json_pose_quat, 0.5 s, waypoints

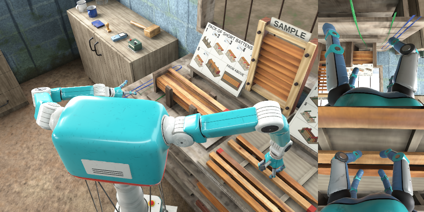R 126 -689 869, 0 1 -100, 100 5 0, 57, tips 0 -36 123, 35 0 123, 0 35 123, -36 0 123. L 496 95 933, 56 -53 -64, 16 82 -54, 100, tips 0 57 123, 90 0 114, 0 -57 123, -90 0 114. Base. Camera -686 -356 2093, 69 16 -71, 16 -98 -6
{"right": {"position": [0.126, -0.689, 0.869], "rotation": [0.001, -0.691, -0.723, -0.004], "gripper": 0.057, "thumb": [0.000, -0.036, 0.123], "index": [0.035, 0.000, 0.123], "middle": [0.000, 0.035, 0.123], "ring": [-0.036, 0.000, 0.123]}, "left": {"position": [0.496, 0.095, 0.933], "rotation": [0.306, -0.010, 0.905, -0.296], "gripper": 0.100, "thumb": [0.000, 0.057, 0.123], "index": [0.090, 0.000, 0.114], "middle": [0.000, -0.057, 0.123], "ring": [-0.090, 0.000, 0.114]}, "base": [0.000, 0.000, 0.000]}

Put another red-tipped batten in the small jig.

{"right": {"position": [0.127, -0.689, 0.856], "rotation": [0.001, -0.697, -0.717, -0.004], "index": [0.034, 0.000, 0.122]}, "left": {"thumb": [0.000, 0.056, 0.123], "index": [0.094, 0.000, 0.110], "middle": [0.000, -0.056, 0.123], "ring": [-0.093, 0.000, 0.111]}}
